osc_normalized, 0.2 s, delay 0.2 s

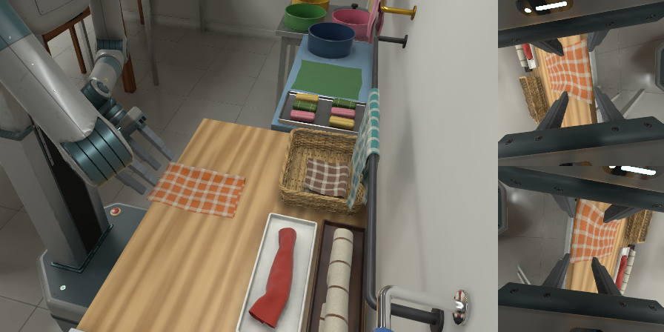R 326 -127 859, 72 5 -69, 70 0 72, 52. L 327 -22 862, 72 -5 -69, -69 0 -72, 61. Base. Camera 766 -798 1616, -17 73 -67, 97 25 3

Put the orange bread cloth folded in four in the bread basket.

[-0.007, 0.004, -0.071, -0.002, -0.022, 0.001, 0.19, -0.006, 0.011, -0.070, -0.005, -0.008, 0.000, 0.04, 0.000, 0.000, 0.000]
